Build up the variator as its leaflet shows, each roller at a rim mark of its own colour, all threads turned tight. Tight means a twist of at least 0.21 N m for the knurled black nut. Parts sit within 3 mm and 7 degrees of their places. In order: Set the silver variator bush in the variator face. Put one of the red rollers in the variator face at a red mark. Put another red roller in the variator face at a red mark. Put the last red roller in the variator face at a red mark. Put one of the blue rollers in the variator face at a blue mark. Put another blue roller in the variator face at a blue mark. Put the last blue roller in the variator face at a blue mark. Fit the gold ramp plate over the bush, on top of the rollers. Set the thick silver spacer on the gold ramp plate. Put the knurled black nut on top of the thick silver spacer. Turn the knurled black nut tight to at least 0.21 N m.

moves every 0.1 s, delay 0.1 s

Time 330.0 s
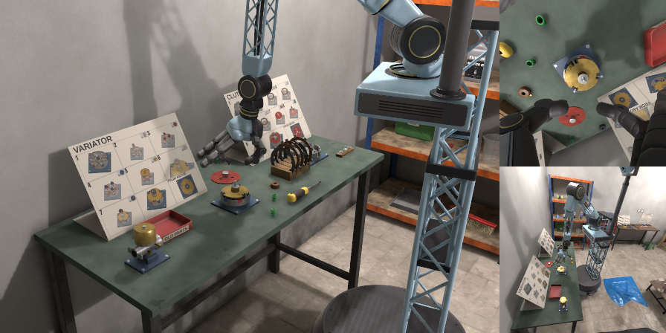C525 R489675633479597510405482475045t500465658i530625657m500533660r470623659e523494625

R505500510494530506500e501502539
R504501506496522504500
R502501503497513503500
hold
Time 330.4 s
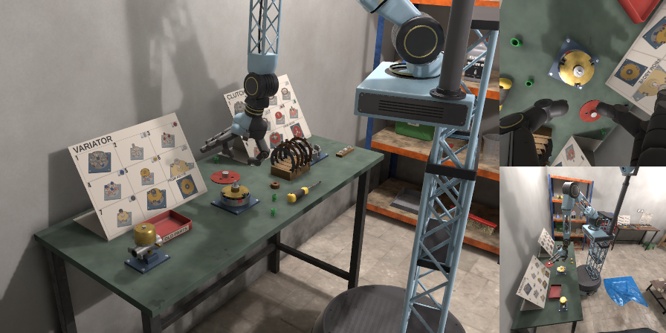C525 R491674637476596512406474520045t500465658i530625657m500533660r470623659e524494639

hold
R500500499500500500500
hold
hold
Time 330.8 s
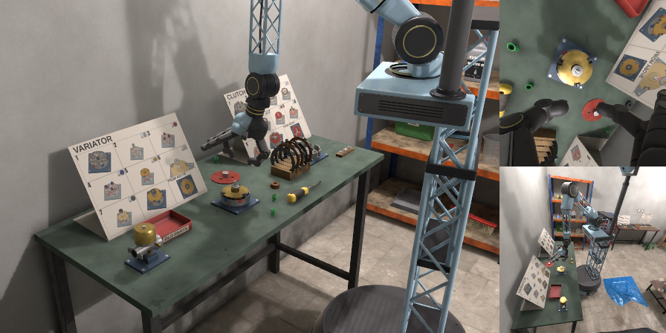C525 R491674637475596512407473525045t500465658i530625657m500533660r470623659e524494642

Rm500501500
Rt500494507m500507506
Rt500476518m500525516
Rt500459519m500544518
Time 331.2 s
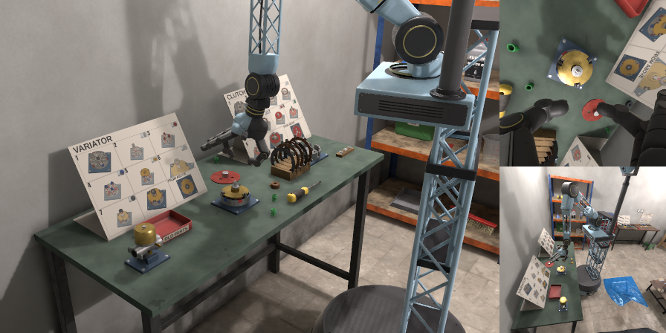C525 R491674637475596512407473525047t500464659i530625657m500534662r470623659e524494642

Rt500454512m500548511
hold
Rt500483499m500515498
Rt500490498
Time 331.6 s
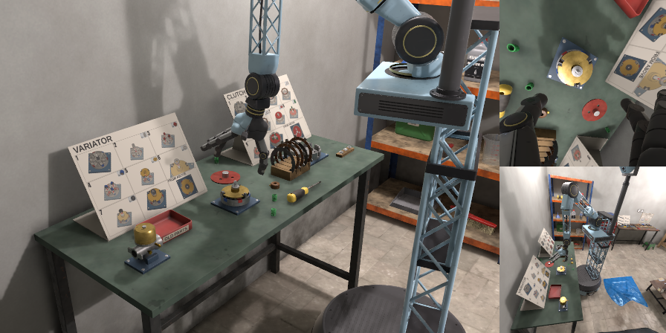C525 R491674637475596512407473525137t500422679i530625657m500582680r470623659e524494642

Rt500494498
R500500501t500498499m500499500r500502498
R498501504499504501500t500504499m500495500
R496503508498508502500t500508499m500491500
